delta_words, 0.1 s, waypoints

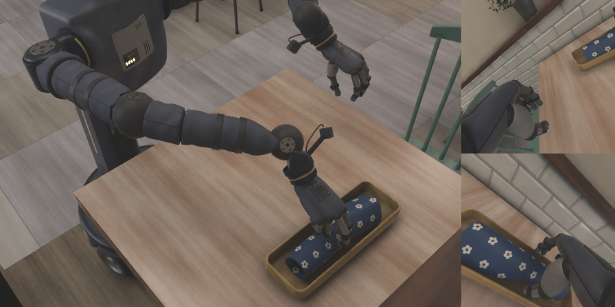R 169 899 617, 7 99 -8, 64 -11 -76, 69, tips 15 4 124, 23 85 126, 6 91 126, -10 40 69, -21 39 60. L 259 834 987, 14 99 -10, -79 17 58, 31, tips 15 -24 125, 21 -69 125, 4 -69 125, -13 -70 121, -28 -72 109. Base. Camera 1730, -3 73 69, 100 5 0

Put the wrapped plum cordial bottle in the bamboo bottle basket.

R left 27 up 51 away 16 tipaway 0 close 7t500505500i500500500m500494500r500500499l499500499 L right 0 tipaway 0 open 1t500500500i500500500m500500500l500500500 B500500501
